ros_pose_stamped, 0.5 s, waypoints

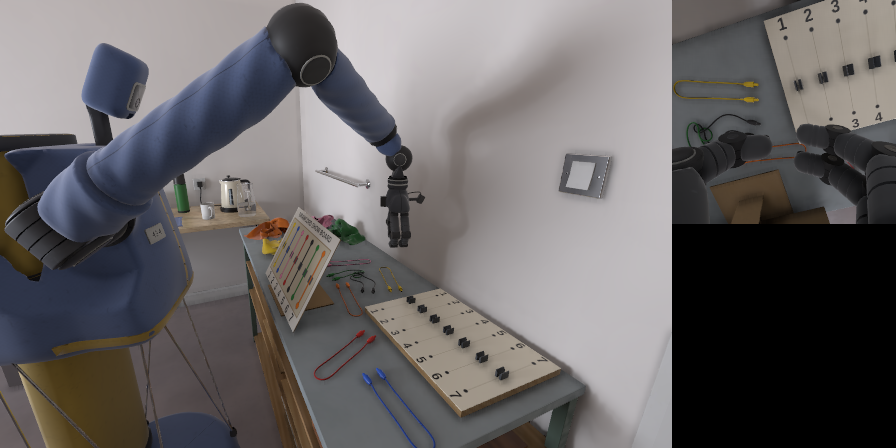R 826 11 214, 0 0 -100, -9 -100 0, 22, tips 0 -23 159, 15 21 160, -15 21 160. Base. Camera 519 -889 566, 13 95 -29, 99 -14 -1
pose: {position: {x: 0.8259, y: 0.0109, z: 0.2137}, orientation: {x: -0.999, y: 0.046, z: -0.001, w: 0.001}}
gripper: {position: 0.0220}
thumb: {thumb_x: 0.0000, thumb_y: -0.0232, thumb_z: 0.1589}
index: {index_x: 0.0152, index_y: 0.0213, index_z: 0.1599}
middle: {middle_x: -0.0152, middle_y: 0.0213, middle_z: 0.1599}
base: {forward: 0.0000, left: 0.0000, turn_left: 0.000}

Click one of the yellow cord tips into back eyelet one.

pose: {position: {x: 0.8331, y: 0.0548, z: 0.1764}, orientation: {x: -0.942, y: 0.336, z: 0.001, w: 0.000}}
gripper: {position: 0.0219}
thumb: {thumb_x: 0.0000, thumb_y: -0.0234, thumb_z: 0.1590}
index: {index_x: 0.0152, index_y: 0.0215, index_z: 0.1601}
middle: {middle_x: -0.0152, middle_y: 0.0215, middle_z: 0.1601}
base: {forward: -0.0001, left: 0.0006, turn_left: -0.001}
